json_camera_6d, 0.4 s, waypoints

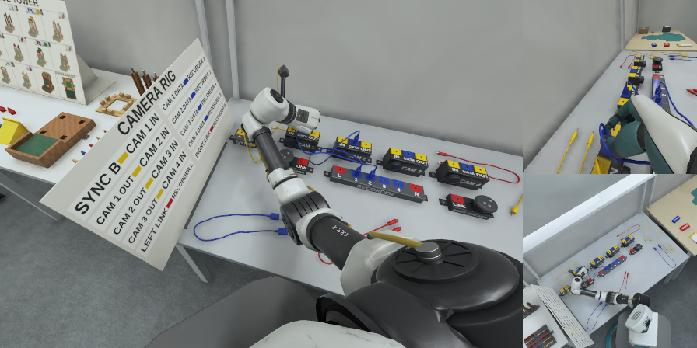R 154 -184 780, 16 -5 99, 97 20 -15, 0, tips 15 35 125, 17 57 126, 6 45 62, -10 43 56, -21 42 50. Base. Head -29 50. Camera 1403, 3 -60 -80
{"arm": {"position": [0.154, -0.184, 0.780], "rotation": [0.189, -0.979, -0.077, 0.969, 0.198, -0.149], "gripper": 0.000, "thumb": [0.015, 0.035, 0.125], "index": [0.017, 0.057, 0.126], "middle": [0.006, 0.045, 0.062], "ring": [-0.010, 0.043, 0.056], "little": [-0.021, 0.042, 0.050]}, "base": [0.000, 0.000, 0.000], "head": [-0.499, 0.867]}

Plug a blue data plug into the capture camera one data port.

{"arm": {"position": [0.154, -0.178, 0.788], "rotation": [0.282, -0.951, -0.124, 0.935, 0.302, -0.188], "gripper": 0.000, "thumb": [0.017, 0.050, 0.120], "index": [0.018, 0.042, 0.121], "middle": [0.006, 0.045, 0.062], "ring": [-0.010, 0.043, 0.056], "little": [-0.021, 0.041, 0.051]}, "base": [-0.001, -0.001, 0.000], "head": [-0.500, 0.867]}
